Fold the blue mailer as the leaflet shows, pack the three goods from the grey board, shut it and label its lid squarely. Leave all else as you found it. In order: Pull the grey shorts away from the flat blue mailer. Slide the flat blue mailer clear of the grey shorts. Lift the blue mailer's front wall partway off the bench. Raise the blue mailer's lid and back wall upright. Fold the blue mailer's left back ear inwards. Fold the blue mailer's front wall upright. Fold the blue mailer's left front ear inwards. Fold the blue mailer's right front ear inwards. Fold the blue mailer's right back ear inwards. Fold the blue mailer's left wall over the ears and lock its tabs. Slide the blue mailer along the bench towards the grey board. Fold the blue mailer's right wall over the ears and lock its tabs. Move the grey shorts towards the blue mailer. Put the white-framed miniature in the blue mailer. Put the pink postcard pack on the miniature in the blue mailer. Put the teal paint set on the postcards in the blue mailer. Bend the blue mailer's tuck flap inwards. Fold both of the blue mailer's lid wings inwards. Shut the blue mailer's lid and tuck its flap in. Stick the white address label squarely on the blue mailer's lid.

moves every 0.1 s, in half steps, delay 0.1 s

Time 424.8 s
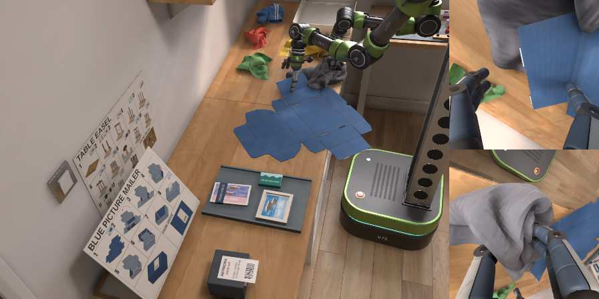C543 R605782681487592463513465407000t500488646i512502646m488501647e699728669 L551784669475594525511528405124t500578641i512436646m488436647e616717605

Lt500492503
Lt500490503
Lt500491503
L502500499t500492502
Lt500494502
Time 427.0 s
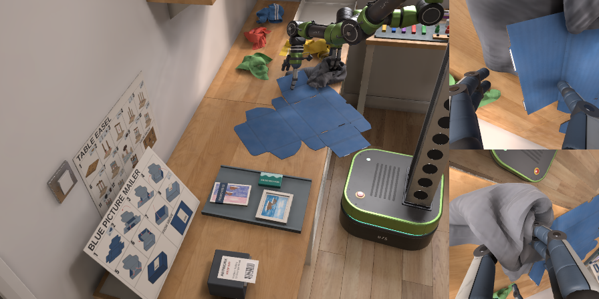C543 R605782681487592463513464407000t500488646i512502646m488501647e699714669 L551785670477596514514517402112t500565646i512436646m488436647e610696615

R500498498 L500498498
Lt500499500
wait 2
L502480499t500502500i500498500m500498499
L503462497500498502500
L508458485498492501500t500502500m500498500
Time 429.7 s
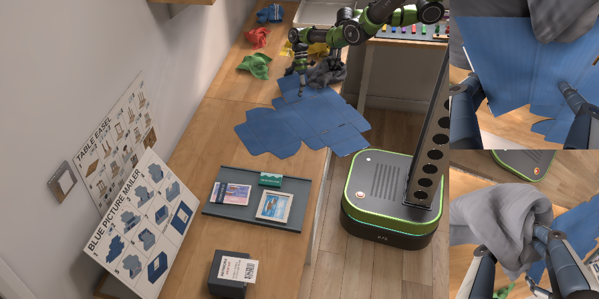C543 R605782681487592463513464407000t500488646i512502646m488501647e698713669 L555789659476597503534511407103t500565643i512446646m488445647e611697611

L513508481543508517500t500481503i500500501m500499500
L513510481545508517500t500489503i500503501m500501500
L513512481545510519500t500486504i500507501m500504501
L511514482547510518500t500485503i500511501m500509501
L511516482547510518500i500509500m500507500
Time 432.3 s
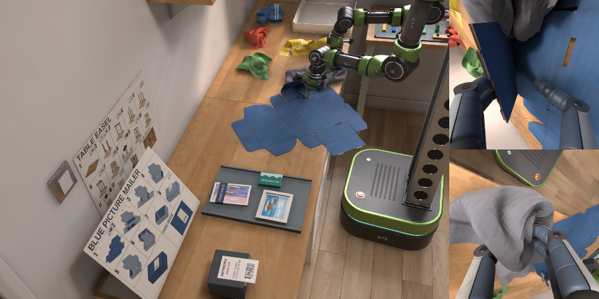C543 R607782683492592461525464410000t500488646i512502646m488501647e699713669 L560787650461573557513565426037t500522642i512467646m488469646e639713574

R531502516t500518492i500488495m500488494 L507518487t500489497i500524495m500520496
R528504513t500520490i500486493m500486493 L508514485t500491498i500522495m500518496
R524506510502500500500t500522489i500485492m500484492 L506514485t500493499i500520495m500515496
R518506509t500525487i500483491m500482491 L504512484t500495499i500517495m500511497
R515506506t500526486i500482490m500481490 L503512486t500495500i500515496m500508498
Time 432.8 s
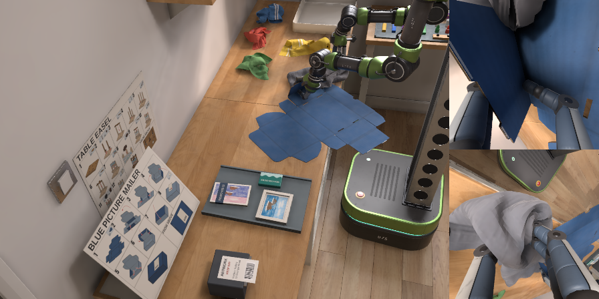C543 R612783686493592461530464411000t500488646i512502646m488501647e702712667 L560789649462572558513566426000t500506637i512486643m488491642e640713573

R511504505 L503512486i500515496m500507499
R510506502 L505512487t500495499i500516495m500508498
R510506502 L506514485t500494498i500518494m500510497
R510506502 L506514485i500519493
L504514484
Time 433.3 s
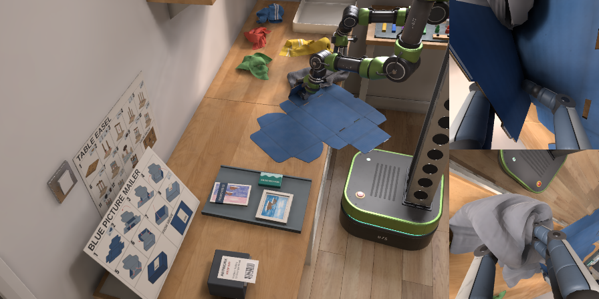C543 R613784687493592461530465411000t500489646i512502646m488501647e703712666 L560790648462572558513566426000t500503638i512486645m488492643e640713573

L504514484i500520492m500511496
hold
L503514486i500519493m500510496
hold
hold
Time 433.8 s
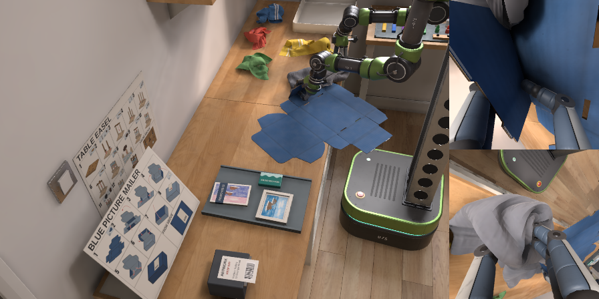C543 R614784687493592461530465411000t500489646i512502646m488501647e704712666 L560790647462572558513566426000t500503638i512485646m488492644e640713573

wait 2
R499498498500494498500 L505512489
R493494496500486498500 L505510489
R485490494500480498500 L505508489
R483488494500478498500
R482486491502478499500 L502506490
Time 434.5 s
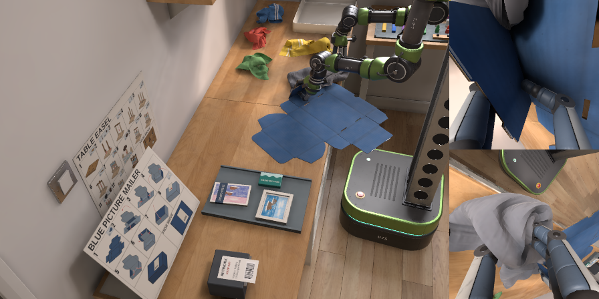C543 R613783686495592460535464413000t500489646i512502646m488501647e702712666 L560790647462572558513566426000t500503638i512485646m488492644e641713572

R480486489502478499500 L502504490
R479486485500484498500 L498504491498504500500
R480488481 L491504494500508500500
R481488475499502496500t500520490i500486493m500485493 L483504496500512500500
R485488469499512496500t500514494i500491496m500490496 L474504498500514502500
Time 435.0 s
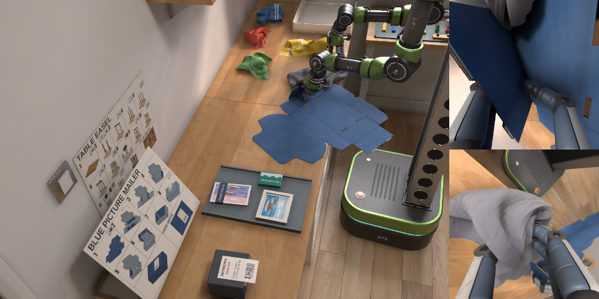C543 R609781684501592461546464418000t500489646i512502646m488501647e698713668 L560790647463573558513566426000t500504639i512486646m488493644e640714573

R486492466498518493500i500492496m500491496 L467506498500516502500
R488496466498522493500t500514494 L465506500500518502500t500493497i500517494m500508497
R488498466498522493500 L465506500500518500500
R488500466498522493500i500491496 L465506502500518500500
R486500464498522493500 L465506502500518502500
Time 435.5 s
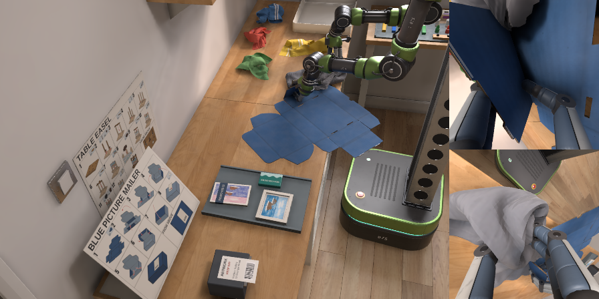C543 R606779678500591459535462414000t500489646i512502646m488501647e696713670 L554790647469573561505565425000t500504639i512486646m488493644e636713575

R486500464498522493500 L465506502500518502500
R484500463498522493500 L465504502500518502500
R482500465496522493500 L465506502500518500500
R482500465496522493500 L465506502500518500500
R480500462495522495500 L465506502502518500500
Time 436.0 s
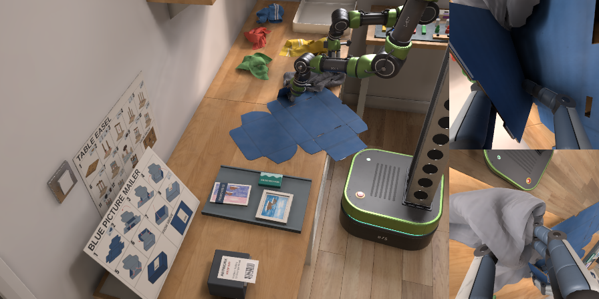C543 R603779671498591458519459411000t500489646i512502647m488501647e693713671 L547790648476573564496565424000t500504639i512486646m488493644e630712579

R482500463495522495500 L465506502501518502500
R480498464497522495500 L467504502501518502500
R486498474497516495500 L477504501
hold
hold
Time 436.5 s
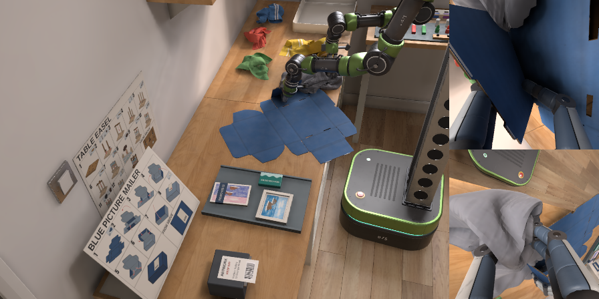C543 R599779664495590456504456410000t500489646i512503647m488501647e688714671 L541790648483573567488566425000t500505639i512486646m488494644e622710582

hold
hold
hold
R509506515501488502500
R516510527503476505500
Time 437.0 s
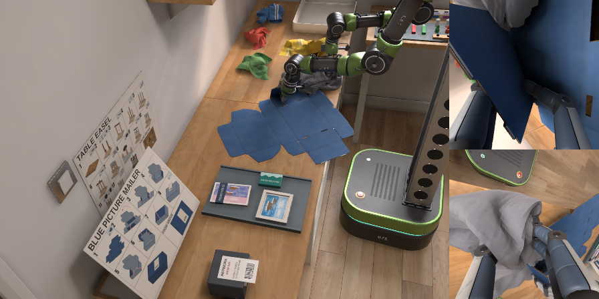C543 R598779663495589456503456410000t500489646i512503647m488501647e688714671 L540790648484573567487566426000t500505639i512486646m488494644e622710583

R524512537504468507500 Lt500492496i500518492m500506497
R526512537504468507500t500515493i500490495m500489495
R527510531505478505500t500517492i500488494m500488494
R527508523503488503500t500519491i500486494m500486493
R529508517t500521489i500485492m500484492
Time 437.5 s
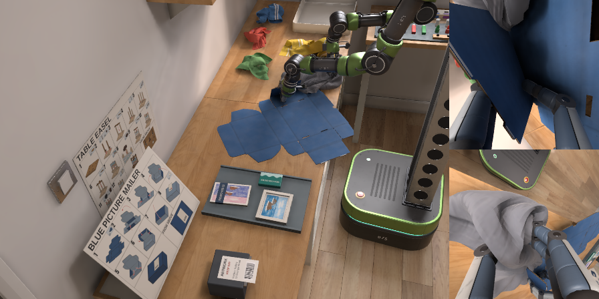C543 R602781669499590457520458412000t500489646i512503647m488501647e692713671 L540790648484573567487566426000t500504639i512486646m488493644e622710582

R529506515t500523488i500483491m500483491
R529506515t500525486i500481490m500481490
R531506516
R532508514i500482490
R530508512
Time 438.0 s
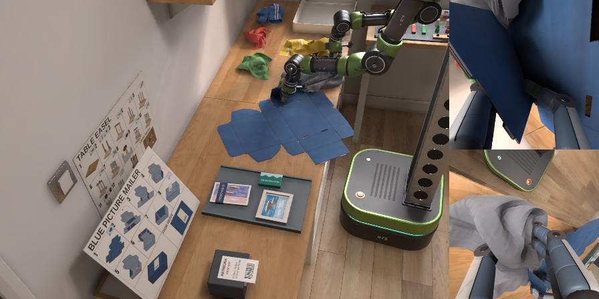C543 R606782672498590457523459412000t500489646i512502647m488501647e696713670 L541790648484573567487566426000t500504639i512485646m488493644e622710582

R524506510501500496500 L497504497
L495504497500502502500
hold
L495502497
Lt500495498m500510495
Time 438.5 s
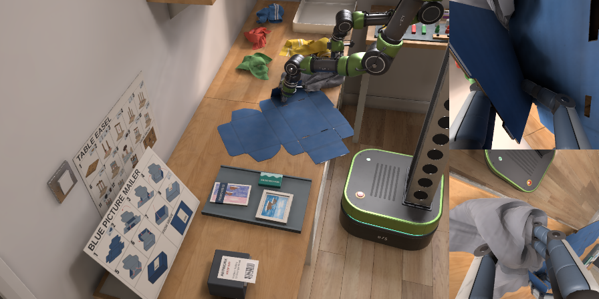C543 R608783673498590457524459412000t500489646i512502647m488501647e698713670 L541790649485573567487566426000t500503638i512485646m488492644e622710582

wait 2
R523504506
R529504509
R534504513
R538504513
R540504514
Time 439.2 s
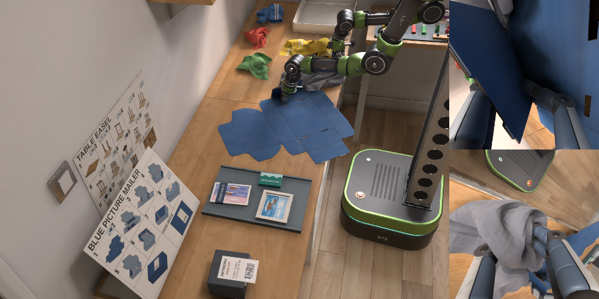C543 R609782674497590457524459412000t500489646i512502647m488501647e699713669 L541791649485573567487566426000t500503638i512485646m488493644e622710582

R539504516
R541506516
R534504514
R527504509 Lt500493497i500520492m500511495
hold
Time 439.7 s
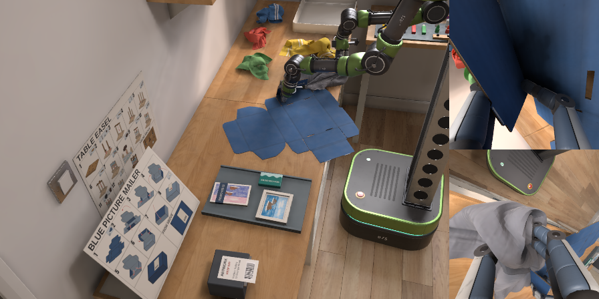C543 R614783677498590457523459412000t500489646i512502647m488501647e703712668 L541791649485573567487565426000t500503639i512485646m488492644e622710583

hold
R516502504
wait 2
R514502501 L493504496
R512500501 L493510496
R511498499 L491514496
R508496500 L491516496
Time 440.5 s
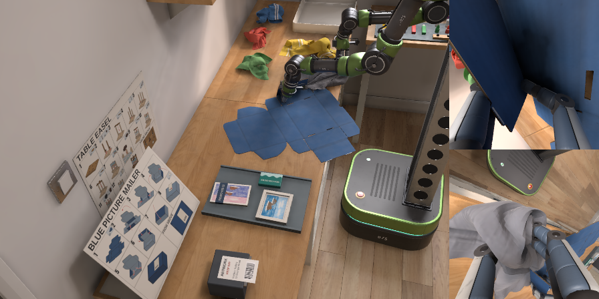C543 R614783677498590457523459412000t500489646i512502647m488501647e703712668 L541791649485573567487565426000t500503638i512484647m488492644e622710583

R508496500 L491522496
R506496499 L491526496
R506494499 L491528496
R506492501 L490528498
R507488504 L490528498
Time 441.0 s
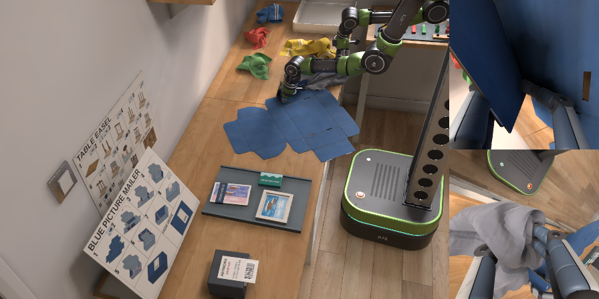C543 R614781676498590457524459412000t500489646i512502647m488501647e703712668 L541792648484573567487565425000t500500637i512482647m488491644e621710583

R509484504
R511482505
R513482505
R513484505
R513488505
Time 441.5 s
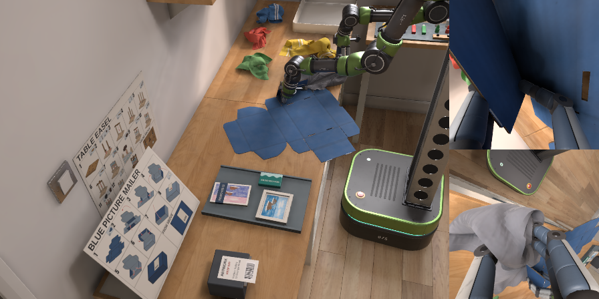C543 R615778676497590457524459412000t500489646i512502647m488501647e704712668 L541792648484573566487565425000t500499637i512482647m488490645e620710583

hold
hold
hold
hold
R518500509
R526500511
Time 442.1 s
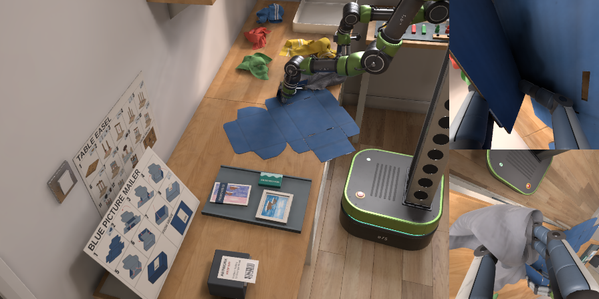C543 R615776676497590457524459412000t500489646i512502647m488501647e704712668 L541792648484574566487565425000t500499637i512482647m488490645e621710583

R532500514
R534500514
R537500515
R541500516
R541502516
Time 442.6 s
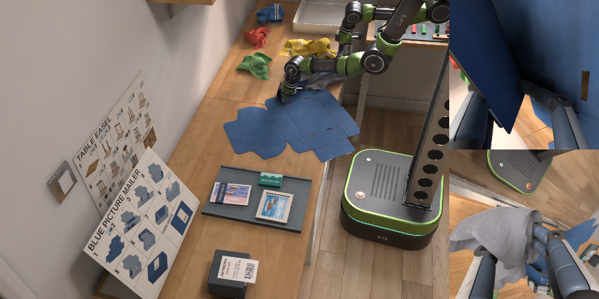C543 R617775677496590457524459412000t500489646i512502647m488501647e706711667 L541792648484574566487564425000t500499637i512481647m488489645e621710583

R540502514 Lt500498500i500525491m500515494
hold
hold
R534502513
hold
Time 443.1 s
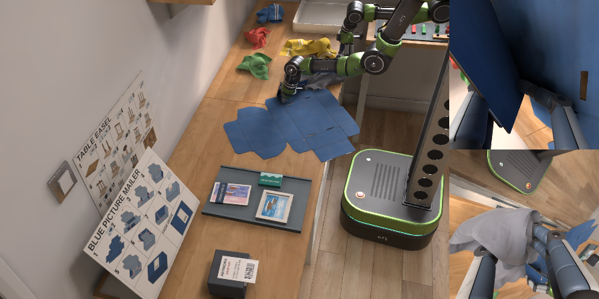C543 R618775677495590456525459412000t500489646i512502647m488501647e708711666 L541793648484574566487564425000t500498637i512480647m488489645e621710583

hold
R513506505
R494510499
R475512492
R464512489
R458510488 L492520500
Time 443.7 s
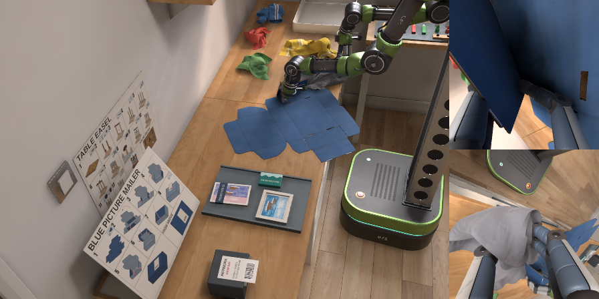C543 R616776676497590457524459412000t500489646i512502647m488501647e705712667 L541792648484573566487565425000t500498637i512481647m488489645e621710583

R454506487 L494512501
R453502488 L495504503
R456500487 L496494501
R458498486500502498500 L495488503502504500500
R463496483500506498500t500522488i500484491m500483491 L495486503502508500500t500495498i500524491m500514494
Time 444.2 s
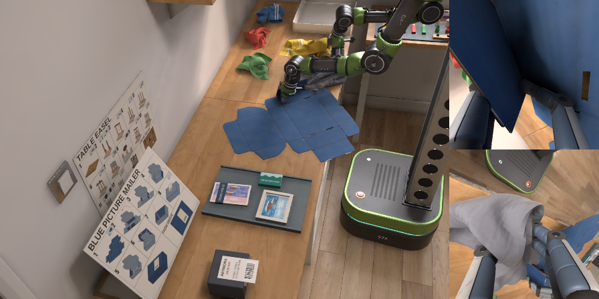C543 R607777674499590457523459412000t500489646i512502647m488501647e696713670 L541792648484573566487565425000t500501638i512483647m488491645e621710583

R472492479500510500500t500517492i500488494m500488494 L491488504501514502500
R480486474500516500500t500513495i500492496m500491496 L484492504501520502500
R484486471500520500500 L482496506500522502500
R484484471500520500500i500491496 L480498507500524500500
R484484471500520500500 L477498509500524500500
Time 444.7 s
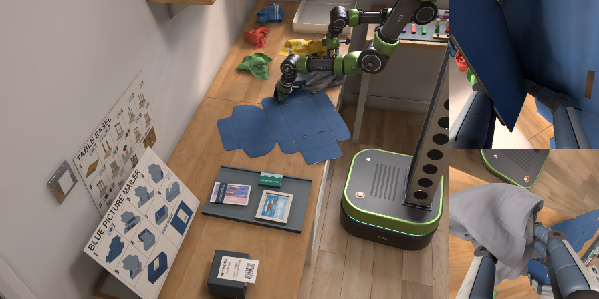C543 R601776670497591458516459410000t500489646i512503647m488502647e692713671 L538790649490573568480565427000t500503639i512486648m488493645e618709584

R484484471500520500500 L478500507500526500500
R482484471500522500500 L478500507500526500500
R482486473500520500500m500490495 L480500507500524500500
R488490481500514500500 L488500505502518500500
R495494488 L493500502
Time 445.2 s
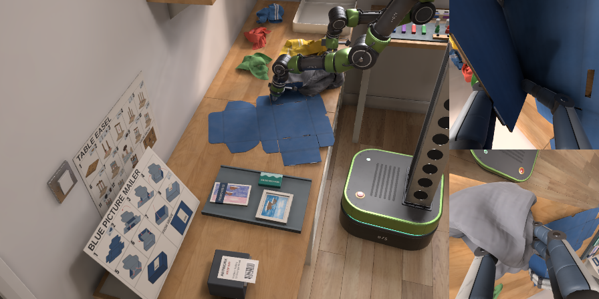C543 R597773664491591459502459409000t500489646i512503647m488502647e689714671 L534790651501573568469565431000t500503639i512486648m488493645e610705588

hold
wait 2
L502500500
hold
L502498500498498501500t500494497i500514494m500509496
L503494503493492502500t500498499i500504499m500503499
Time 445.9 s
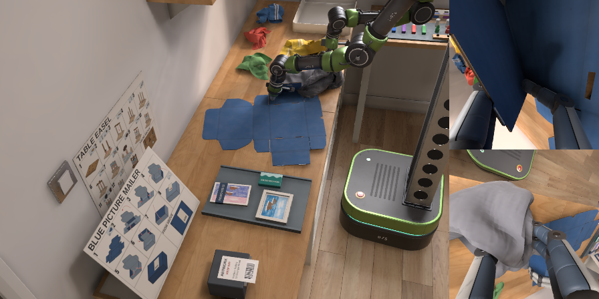C543 R596772663489591459499459409000t500489646i512503647m488502647e689714671 L533790651504573569466566433000t500503639i512486648m488493645e608704588

L504488507489486503500t500501500i500499500m500499500
L505484512485480502500t500502501i500498500m500498500
L505482514483478502500t500504501i500497500m500497500
L505482512483476502500t500505501i500495499m500495499
L505482512483476504500t500520504i500486499m500485500
